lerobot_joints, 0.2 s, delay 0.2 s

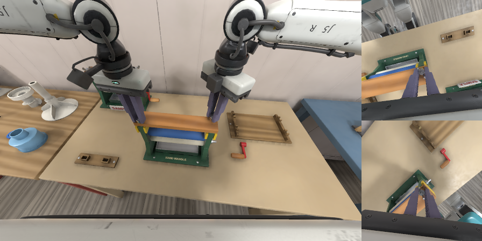R joints 108 32 -95 105 -75 91 -50, 421 -110 238, 0 0 -100, -85 -53 0, 18. L joints 124 36 -114 110 -65 79 54, 409 143 239, 0 0 -100, 22 98 0, 18. Torso joints 345. Base. Camera 147 0 548, 63 0 -77, 0 -100 0
{"right_j1.pos": 107.5, "right_j2.pos": 32.1, "right_j3.pos": -95.0, "right_j4.pos": 105.0, "right_j5.pos": -74.6, "right_j6.pos": 90.5, "right_j7.pos": -49.8, "right_grip.pos": 14, "left_j1.pos": 123.9, "left_j2.pos": 35.5, "left_j3.pos": -114.3, "left_j4.pos": 109.9, "left_j5.pos": -65.0, "left_j6.pos": 78.6, "left_j7.pos": 53.5, "left_grip.pos": 14, "t1.pos": 344.8, "forward.pos": 0.0, "left.pos": 0.0, "turn_left.pos": 0.0}

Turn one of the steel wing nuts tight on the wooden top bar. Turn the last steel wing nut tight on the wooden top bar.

{"right_j1.pos": 111.8, "right_j2.pos": 31.5, "right_j3.pos": -100.2, "right_j4.pos": 105.4, "right_j5.pos": -72.2, "right_j6.pos": 86.7, "right_j7.pos": 1.5, "right_grip.pos": 0, "left_j1.pos": 118.9, "left_j2.pos": 37.2, "left_j3.pos": -108.3, "left_j4.pos": 110.0, "left_j5.pos": -68.5, "left_j6.pos": 82.7, "left_j7.pos": 3.5, "left_grip.pos": 0, "t1.pos": 345.2, "forward.pos": -0.2, "left.pos": 0.0, "turn_left.pos": 0.0}
